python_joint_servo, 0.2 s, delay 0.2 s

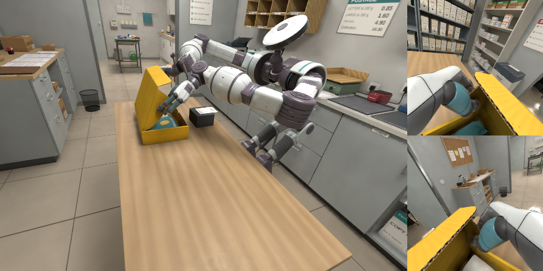R joints -35 139 71 106 44 -84 159, 903 -177 177, 70 24 -67, 33 -94 0, 0, tips 26 50 152, 25 70 154, 6 65 153. L joints 126 39 -84 105 34 -96 151, 908 160 179, 72 -23 -66, -28 -96 3, 0, tips 23 -51 152, 29 -71 155, 6 -67 153. Torso joints 294. Base. Camera 1072 952 525, -37 -77 -52, -92 39 7
right.servo_j([-0.617, 2.433, 1.246, 1.858, 0.772, -1.465, 2.768])
right.gripper.move(0.000)
right.move_thumb(0.026, 0.050, 0.152)
right.move_index(0.025, 0.070, 0.154)
right.move_middle(0.006, 0.065, 0.153)
left.servo_j([2.199, 0.689, -1.473, 1.830, 0.602, -1.672, 2.628])
left.gripper.move(0.000)
left.move_thumb(0.023, -0.051, 0.152)
left.move_index(0.029, -0.071, 0.155)
left.move_middle(0.006, -0.067, 0.153)
torso.move(0.294)
base.move(0.000, 0.000, 0.000)

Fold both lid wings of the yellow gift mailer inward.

right.servo_j([-0.636, 2.421, 1.256, 1.874, 0.739, -1.444, 2.781])
right.move_thumb(0.024, 0.083, 0.136)
right.move_index(0.029, 0.046, 0.144)
right.move_middle(0.007, 0.054, 0.148)
left.servo_j([2.191, 0.691, -1.477, 1.840, 0.588, -1.650, 2.629])
left.move_thumb(0.022, -0.083, 0.136)
left.move_index(0.028, -0.041, 0.141)
left.move_middle(0.006, -0.065, 0.152)
